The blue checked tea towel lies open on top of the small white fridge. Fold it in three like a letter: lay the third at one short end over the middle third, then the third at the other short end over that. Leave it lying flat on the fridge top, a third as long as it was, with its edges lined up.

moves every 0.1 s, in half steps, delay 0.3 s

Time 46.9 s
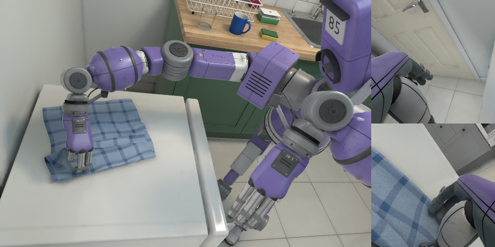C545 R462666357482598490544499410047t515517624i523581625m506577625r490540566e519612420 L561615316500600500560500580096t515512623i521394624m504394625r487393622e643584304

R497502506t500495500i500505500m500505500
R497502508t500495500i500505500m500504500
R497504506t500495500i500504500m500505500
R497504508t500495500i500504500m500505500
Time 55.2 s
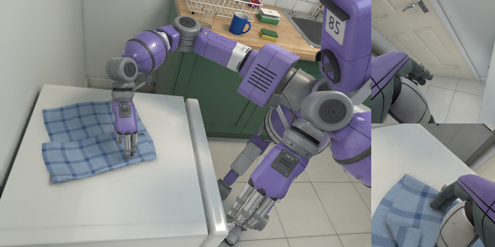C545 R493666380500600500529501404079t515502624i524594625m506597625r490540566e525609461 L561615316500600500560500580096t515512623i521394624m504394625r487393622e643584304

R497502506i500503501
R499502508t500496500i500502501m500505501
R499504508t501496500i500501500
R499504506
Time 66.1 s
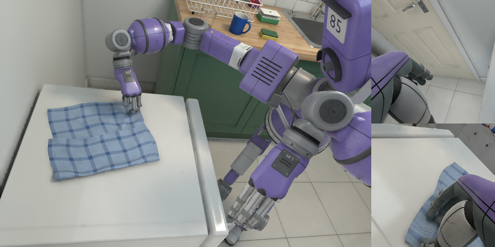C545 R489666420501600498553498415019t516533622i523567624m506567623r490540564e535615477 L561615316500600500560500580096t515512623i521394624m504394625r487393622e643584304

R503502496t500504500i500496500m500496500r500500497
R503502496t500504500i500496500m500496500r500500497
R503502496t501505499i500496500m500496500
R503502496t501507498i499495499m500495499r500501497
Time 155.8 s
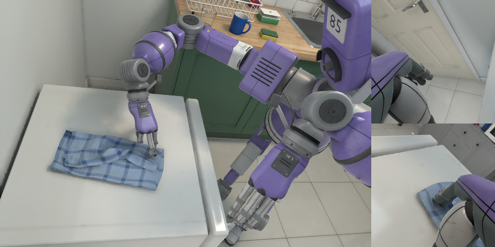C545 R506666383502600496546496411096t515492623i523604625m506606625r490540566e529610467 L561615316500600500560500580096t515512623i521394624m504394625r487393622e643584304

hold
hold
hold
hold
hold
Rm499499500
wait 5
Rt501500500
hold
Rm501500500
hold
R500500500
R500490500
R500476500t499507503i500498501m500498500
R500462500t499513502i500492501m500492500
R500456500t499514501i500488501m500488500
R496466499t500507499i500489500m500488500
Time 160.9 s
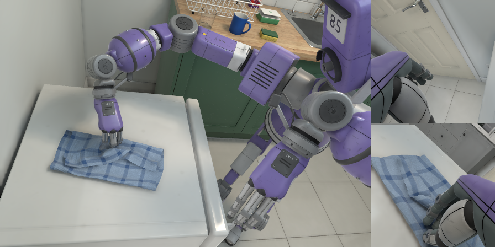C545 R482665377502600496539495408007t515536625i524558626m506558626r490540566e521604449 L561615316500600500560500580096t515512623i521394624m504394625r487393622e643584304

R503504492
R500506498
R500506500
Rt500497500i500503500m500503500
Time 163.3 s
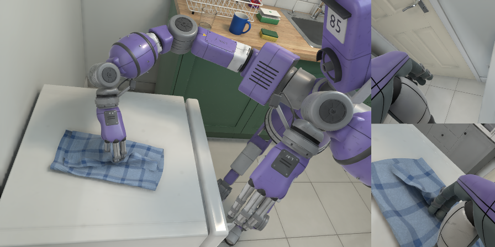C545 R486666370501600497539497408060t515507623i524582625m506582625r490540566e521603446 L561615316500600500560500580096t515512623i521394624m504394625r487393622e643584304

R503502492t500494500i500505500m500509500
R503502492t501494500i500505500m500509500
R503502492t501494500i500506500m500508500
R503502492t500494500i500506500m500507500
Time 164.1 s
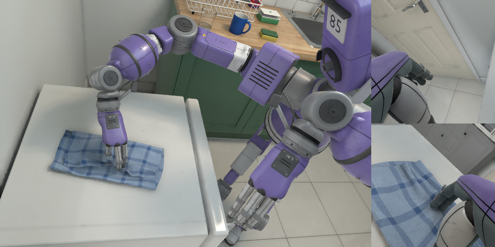C545 R487666367501600497539497408087t515495624i524594625m506599625r490540566e520603444 L561615316500600500560500580096t515512623i521394624m504394625r487393622e643584304

R503502492
R503502492t500496499i500504500m500502500
R503502494i500503500m500503500
R503502494i500503499m500504499
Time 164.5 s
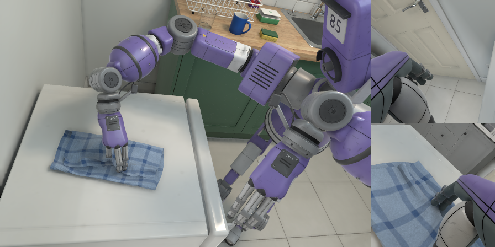C545 R488666366501600497539497408096t515489623i524600625m506600626r490540566e520603443 L561615316500600500560500580096t515512623i521394624m504394625r487393622e643584304

R503502492t501499499i500503499m500504500
R501500492t501501500i500503499m500503500
R501502496t501503500i500505498
Rt500505501
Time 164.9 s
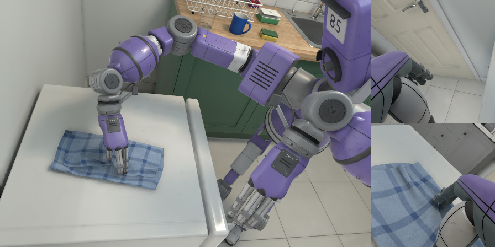C545 R488666364501600497539497408096t515486622i524602625m506604625r490540566e520603443 L561615316500600500560500580096t515512623i521394624m504394625r487393622e643584304

Rt500506502i500501500
hold
hold
Rt500503500
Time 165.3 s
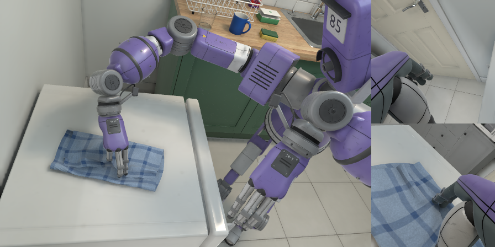C545 R488666364501600497539497408096t516489622i524604625m506606625r490540566e520603442 L561615316500600500560500580096t515512623i521394624m504394625r487393622e643584304

hold
hold
Rt500503501
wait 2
Rt500502501
hold
Rt500501500
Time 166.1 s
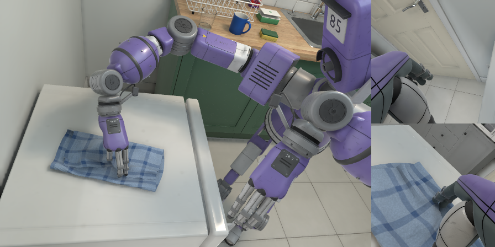C545 R488666364501600497539497408096t516491623i524606624m506606625r490540566e520603442 L561615316500600500560500580096t515512623i521394624m504394625r487393622e643584304

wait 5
Rt500502501
hold
hold
Rt499501500
hold
hold
hold
hold
Rt500501500
hold
hold
Rt500502501
hold
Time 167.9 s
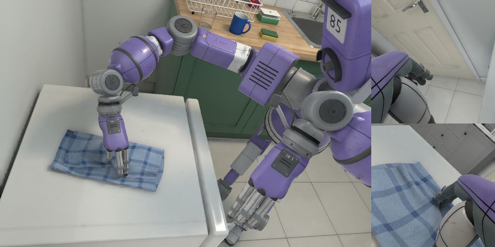C545 R488666364501600497539497408096t515491623i524606624m506606625r490540566e520603442 L561615316500600500560500580096t515512623i521394624m504394625r487393622e643584304

hold
Rt500501500
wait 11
Rt500502500
hold
hold
hold
Rt500501501
hold
hold
hold
Rt500501500
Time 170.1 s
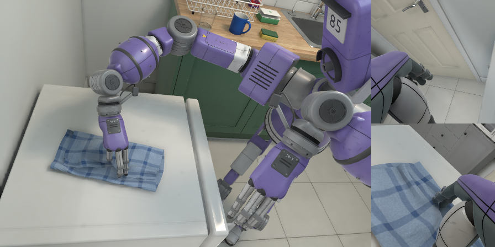C545 R488666364501600497539497408096t516491623i524606624m506606625r490540566e520603442 L561615316500600500560500580096t515512623i521394624m504394625r487393622e643584304

hold
R500498500
R500486500
R500472500t499511503i500493501m500496500
R500460500t499515502i500488501m500491500
R500458500t500515501i500486501m500488500
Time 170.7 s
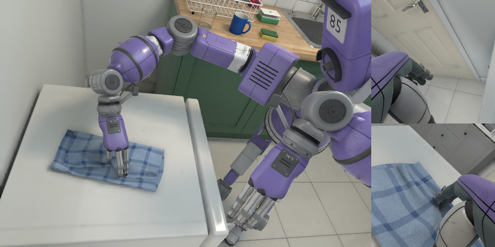C545 R488665364501600497539497408096t516492623i524606624m506606625r490540566e520602442 L561615316500600500560500580096t515512623i521394624m504394625r487393622e643584304

R504470501500502500500t500508499i500488500m500488500
R510484502498504500500t500506499i500489500m500488500
R520490504498506498500t500509500i500489500m500488500
R525490507500508500500t500511500i500489500m500488500
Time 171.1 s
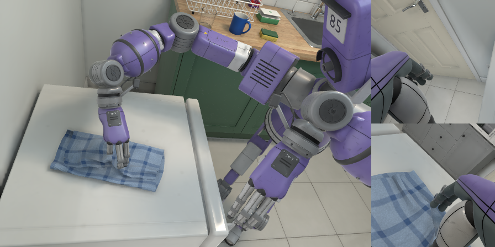C545 R488658364501600496539496408071t515507625i524592626m506596625r490540566e520600443 L561615316500600500560500580096t515512623i521394624m504394625r487393622e643584304

R527492507500508500500t500510500i500488500m500488500
R529496505500508500500t500509500i500488500m500488500
R529498505500508498500t500509500i500487500m500488500
R529498507500508500500t500510500i500489500m500487500
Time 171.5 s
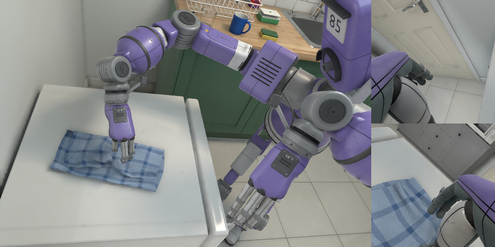C545 R493656365501600496534496406046t515518625i524578626m506580626r490540566e521600448 L561615316500600500560500580096t515512623i521394624m504394625r487393622e643584304

R529500507500508500500t500509500m500494500
R529502507500508500500t500504500m500494500
R529504507500508498500t500501499i500498499m500498499
R529506505498508500500t501509497i499495498m500493498r500500499
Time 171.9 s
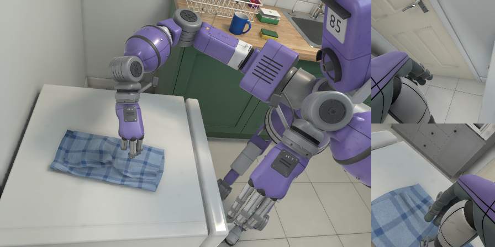C545 R499655366501600496529496404020t515529625i524563626m506565626r490540566e523601454 L561615316500600500560500580096t515512623i521394624m504394625r487393622e643584304

R529508505498508500500t500501500i500501500m500499500r500500501
R527512507500508500500t500500501i500502501
R525514507500508500500r500500501
R523518506500508498500
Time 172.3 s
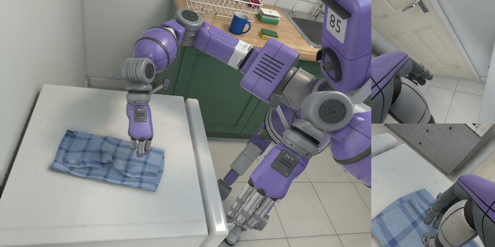C545 R506656368501600495522495403007t516536623i523558624m506559624r490540565e525604460 L561615316500600500560500580096t515512623i521394624m504394625r487393622e643584304

R520520504500506498500
R518524503500506500500
R512522502500506500500
R506520503500506500500
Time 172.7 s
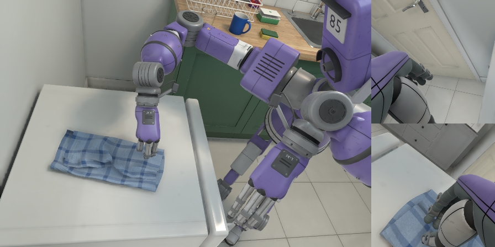C545 R510659369501600495517495402013t515533625i523561626m506561625r490540566e527606463 L561615316500600500560500580096t515512623i521394624m504394625r487393622e643584304

R502516500500506500500
R502512500
hold
hold
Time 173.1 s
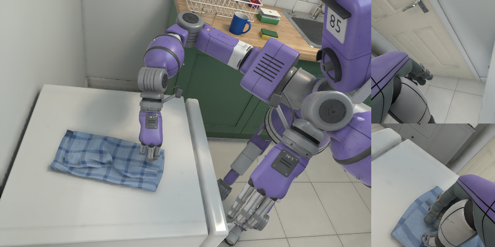C545 R512664369501600495513495401013t515533625i523561626m506561625r490540566e527607465 L561615316500600500560500580096t515512623i521394624m504394625r487393622e643584304

hold
R498500500
R498504500
hold
R500504500
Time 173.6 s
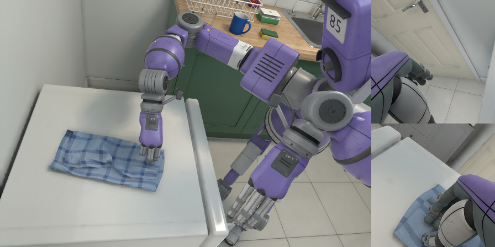C545 R512665369501600495512495401013t515533625i523561626m506561625r490540566e527608465 L561615316500600500560500580096t515512623i521394624m504394625r487393622e643584304

R500504500
hold
R500504500t500497500i500502500m500503500
R501504496t499496500
R501502494i500502500
R499502494t499494500i500504500m500503500
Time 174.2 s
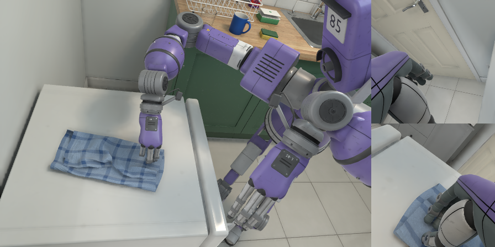C545 R512665369501600495512495401013t515533625i523561626m506561625r490540566e527607465 L561615316500600500560500580096t515512623i521394624m504394625r487393622e643584304

R499504494
R501504492t500492499i500505500m500505500
R501502492t500494499i500503500m500503500
R501502492t500491499i500506500m500506500
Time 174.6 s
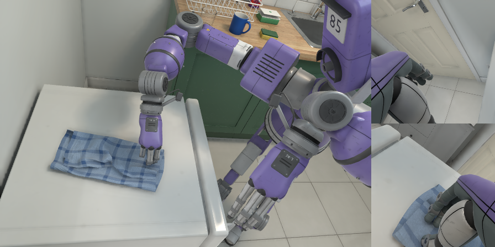C545 R512665368501600495512495401021t515528624i523565626m506565625r490540566e527607464 L561615316500600500560500580096t515512623i521394624m504394625r487393622e643584304

R501502492t500493500i500504500m500504500
R501502492t500491500i500506500m500506500
R501502494t500492501
R501502494t501491501i500505500m500506500
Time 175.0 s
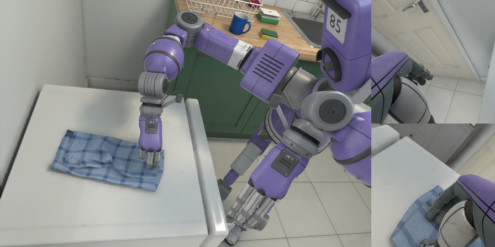C545 R512665366501600495512495401035t515521623i523570626m506570625r490540566e526606462 L561615316500600500560500580096t515512623i521394624m504394625r487393622e643584304

R501502494i500504500
R499504492t501492500i500506500m500505500
R499504492
R501502494t501492500i500505500m500505500
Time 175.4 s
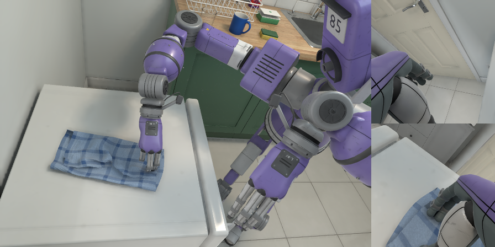C545 R513665365500600495512495401046t515514624i523575626m506575625r490540566e526605461 L561615316500600500560500580096t515512623i521394624m504394625r487393622e643584304

R501502494t500494500i500504500m500504500
R501502494t500493500i500505500m500506500
R501502492m500505500
R501502492t500493500i500505500m500506500
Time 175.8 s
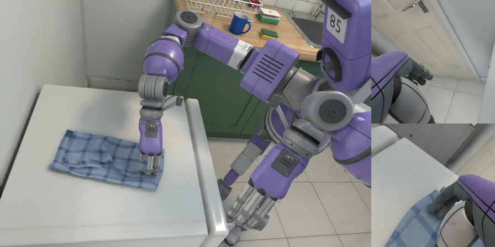C545 R513665363501600496512496401060t515507624i524582626m507582625r490540566e525604459 L561615316500600500560500580096t515512623i521394624m504394625r487393622e643584304

R499504494i500505500m500505500
R499502494t501494500i500506500m500505500
R501502492t501495500i500505500m500505500
R501502492t500495499i500505500m500505500
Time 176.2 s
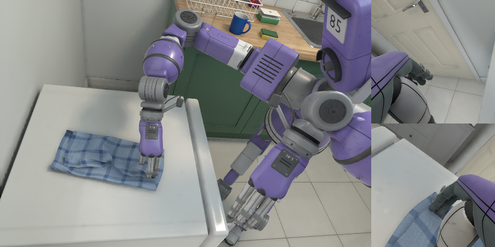C545 R513665361501600496512495401073t515500624i524588626m507588625r490540566e524603457 L561615316500600500560500580096t515512623i521394624m504394625r487393622e643584304

R501502494t500495499i500505500m500505500
R501502494i500505500m500504500
R501502492t501496500i500504500m500505500
R499500492t501496500i500504500m500505500
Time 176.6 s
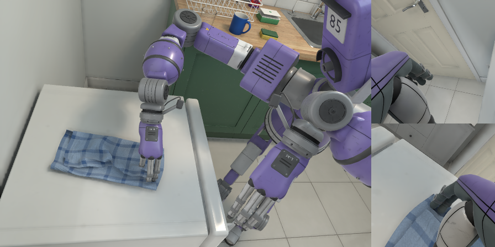C545 R513665360501600496512496401084t515494624i524594626m507594625r490540566e524602456 L561615316500600500560500580096t515512623i521394624m504394625r487393622e643584304

R499502494t501498500
R501502496t500501501
hold
Rt500504501
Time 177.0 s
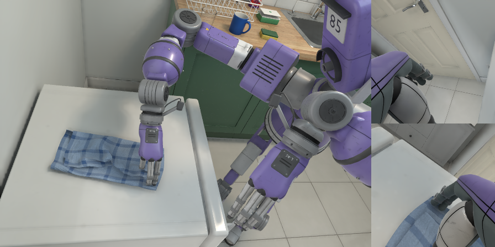C545 R513665358501600496512496401096t516488623i524601626m507601626r490540566e523601454 L561615316500600500560500580096t515512623i521394624m504394625r487393622e643584304

Rt500505501m499497500
Rt500514503i500494501m499492500r500500497
Rt500521504i499490502m500489500
Rt500516504i500493501r500500497
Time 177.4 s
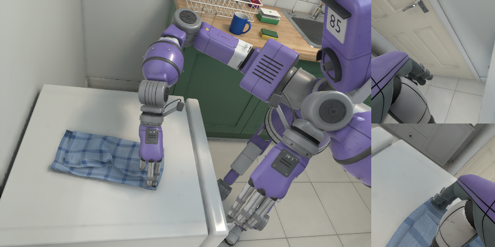C545 R513666358501600496512496401096t515489623i524601626m507601626r490540566e523601454 L561615316500600500560500580096t515512623i521394624m504394625r487393622e643584304

Rr500500497
Rt501489497i501508498m500510500r500500503
Rt501487497i500509498m500511500
R500500500t501486496
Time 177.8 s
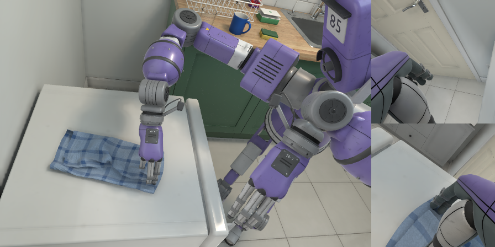C545 R514665358500600496512496401075t514502627i523593627m506591625r490540563e523601454 L561615316500600500560500580096t515512623i521394624m504394625r487393622e643584304

R500486502t501491497r500500501
R500468502t500504500i500495500m500495500
R500456500t500514501i500489500m500489500
R496460499500502500500t500510502i500498500m500498500
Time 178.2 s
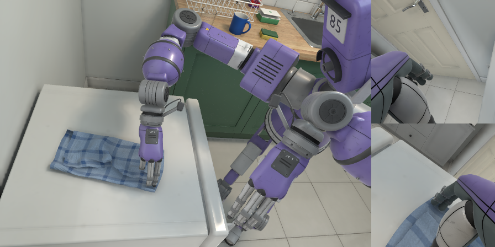C545 R513665358501600496512496401096t515490623i524601625m506600626r490540566e523601454 L561615316500600500560500580096t515512623i521394624m504394625r487393622e643584304

R488474500500510500500t500517502i500495501m500495500r500500497
R477484502500518500500t500504500i500497500m500497500r500500499
R465490504500526500500i500497499r500500501
R456492506502532500500t500498499i500499499
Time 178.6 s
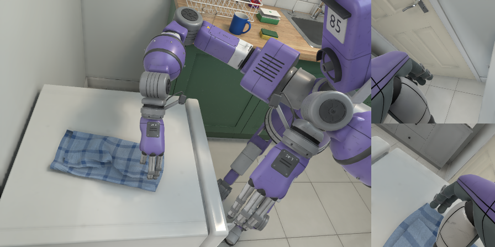C545 R513657358500600495511495401080t515500625i524595626m506594626r490540566e524600456 L561615316500600500560500580096t515512623i521394624m504394625r487393622e643584304

R452496505502536498500t500504500m500497500r500500501
R452498505500536500500t499500500i500499500m500499500
R452498505500534500500
R452500505502534500500t500498500
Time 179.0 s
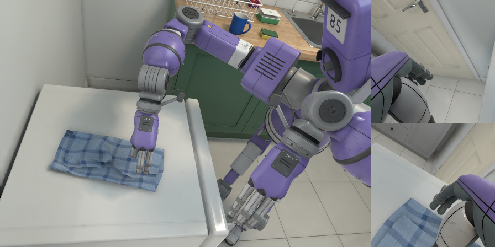C545 R506655359500600496494496400071t515504624i523591625m506590626r490540566e524599456 L561615316500600500560500580096t515512623i521394624m504394625r487393622e643584304

R450500505502534500500t500499500
R450502505502536500500
R452506505500536500500
R452508505500536502500
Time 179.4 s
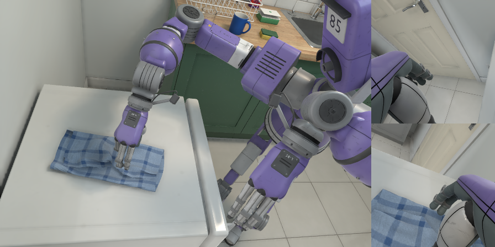C545 R495655360500600497466497406070t515505625i523590625m506589626r490540566e524598455 L561615316500600500560500580096t515512623i521394624m504394625r487393622e643584304

R454510506502534502500
R456514506502534500500
R457518504500534500500
R461522503500532500500e493500474
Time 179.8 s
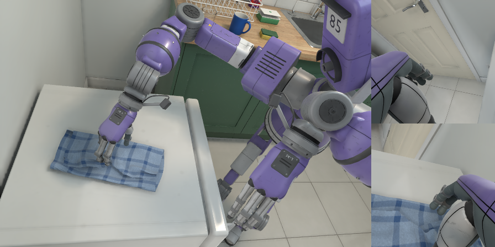C545 R485656361499600497443497418070t515504625i523590625m506589626r490540566e523595452 L561615316500600500560500580096t515512623i521394624m504394625r487393622e643584304

R471526503502528500500e494504479
R483526503502524500500
R489522502500518500500
R496514499500512500500
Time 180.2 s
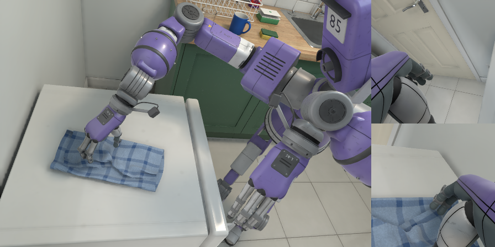C545 R476660362499600498425498434070t515504625i523590625m506589626r490540566e522595447 L561615316500600500560500580096t515512623i521394624m504394625r487393622e643584304

hold
R500502500
hold
hold
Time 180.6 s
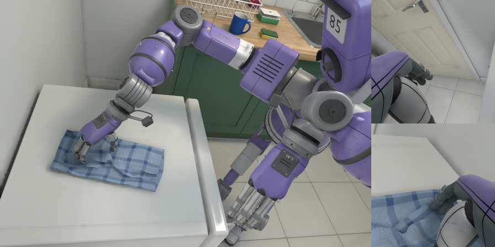C545 R474664363499600499418499443070t515504625i523590625m506589626r490540566e522595445 L561615316500600500560500580096t515512623i521394624m504394625r487393622e643584304

R500502500
R502504500
R502508500
hold
R500504500
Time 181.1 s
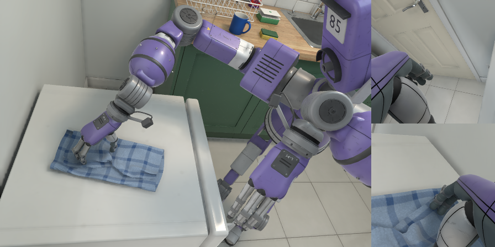C545 R474665363499600499418499443070t515504625i523590625m506589626r490540566e522595445 L561615316500600500560500580096t515512623i521394624m504394625r487393622e643584304

R500504500
hold
R500504502
R498504500t500496500i500502500m500504500
R496504499
R494504497t500493499i500504500m500507499
R494504497t500494499i500504500m500507499
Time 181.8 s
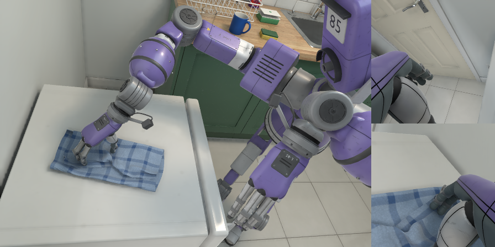C545 R475666363499600499418498443070t515504625i523590625m506589626r490540566e521595444 L561615316500600500560500580096t515512623i521394624m504394625r487393622e643584304

R494504497t500492499i500505500m500508499
R494504497t501493500i500504500m500507500
R494502497t501493500i500504500m500506500
R495502495t501494499i500505500m500506500
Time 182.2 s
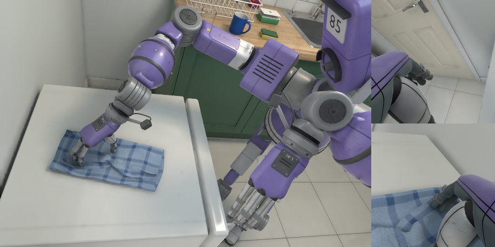C545 R474666362499600499418499443081t515499624i523594625m506595625r490540566e521595444 L561615316500600500560500580096t515512623i521394624m504394625r487393622e643584304

R495504495t500494498i500507499m499506500
R494504497t500494498i500507499m499505500
R494502497t501493498i500507498m500506500
R494502497t501495498i500505498m500506500
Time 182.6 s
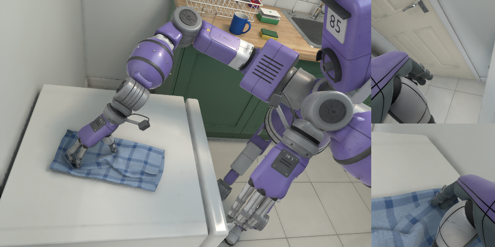C545 R473666361499600499418499443095t515491624i524599625m507603625r490540566e521595442 L561615316500600500560500580096t515512623i521394624m504394625r487393622e643584304

R494504497i500501500
Rt500503501i500498501
Rt499505502m500499500
R500502500
